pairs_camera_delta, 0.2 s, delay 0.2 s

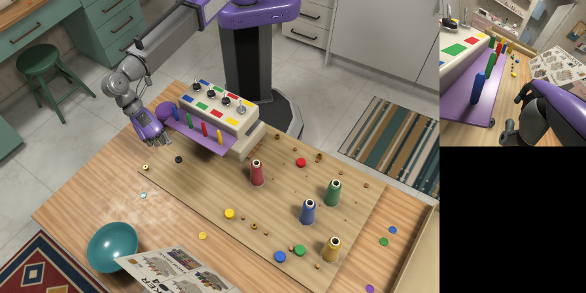R -179 -25 1141, 25 47 85, 58 63 -52, 17, tips 17 23 104, 17 73 105, 6 36 86, -9 32 79, -18 32 70. Base. Camera 1037, -11 -57 -81

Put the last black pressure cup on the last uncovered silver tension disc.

position x=+4 y=+16 z=+12 rotation rx=-0.3 ry=-1.7 rz=-3.7 grip=-1 thumb thumb_x=+0 thumb_y=+0 thumb_z=+0 index index_x=+0 index_y=+0 index_z=+0 middle middle_x=+0 middle_y=+0 middle_z=+0 ring ring_x=+0 ring_y=+0 ring_z=-1 little little_x=+1 little_y=+0 little_z=+0
